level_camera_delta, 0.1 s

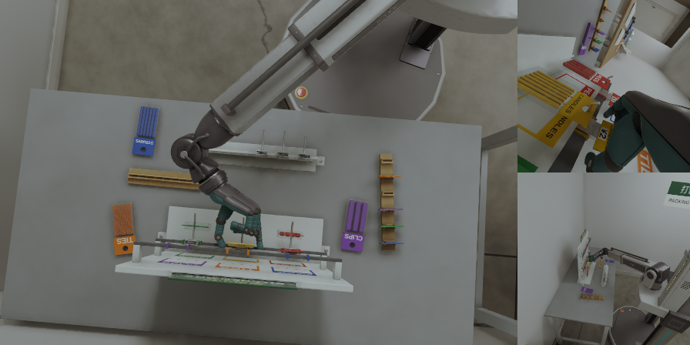R -34 1117 -42, -2 22 -98, 100 -1 -2, 41, tips 15 6 122, 15 88 122, 6 36 84, -8 30 75, -18 31 66. Base. Camera 2066, 0 99 10, 100 0 0

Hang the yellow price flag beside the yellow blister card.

R500500500500500500499t500500500i500500500m500501502r500501503l500501504 B500500500
